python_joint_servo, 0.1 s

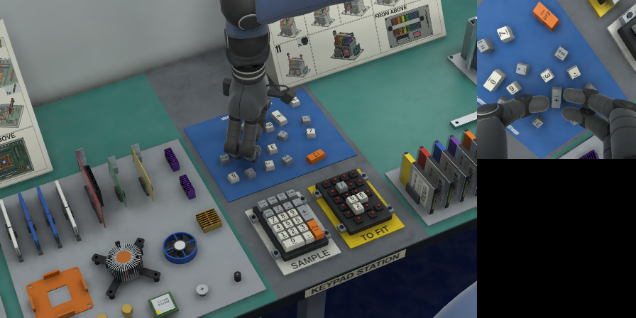R joints 106 4 -119 83 -65 19 27, 814 113 874, 0 -1 -100, -80 60 0, 19, tips 0 -22 158, 15 19 160, -15 20 160. Torso joints 654. Camera -237 438 1964, 67 -19 -72, -31 -95 -3
arm.servo_j([1.845, 0.065, -2.074, 1.450, -1.126, 0.326, 0.465])
arm.gripper.move(0.019)
arm.move_thumb(0.000, -0.022, 0.158)
arm.move_index(0.015, 0.019, 0.160)
arm.move_middle(-0.015, 0.020, 0.160)
torso.move(0.654)

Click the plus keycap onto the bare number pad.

arm.servo_j([1.845, 0.067, -2.073, 1.457, -1.122, 0.314, 0.472])
arm.gripper.move(0.018)
arm.move_index(0.015, 0.019, 0.159)
